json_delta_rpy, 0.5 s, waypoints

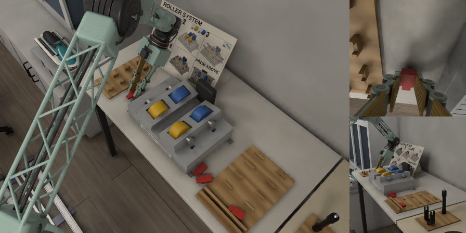R 695 421 32, -57 1 -82, -3 -100 1, 29. Camera 230 -343 1092, 39 41 -82, 75 -66 2

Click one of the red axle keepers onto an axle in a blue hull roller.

{"arm": {"position": {"x": 19.5, "y": -13.3, "z": 57.8}, "rotation": {"roll": -28.4, "pitch": -11.4, "yaw": -12.0}, "grip": 0.11}}
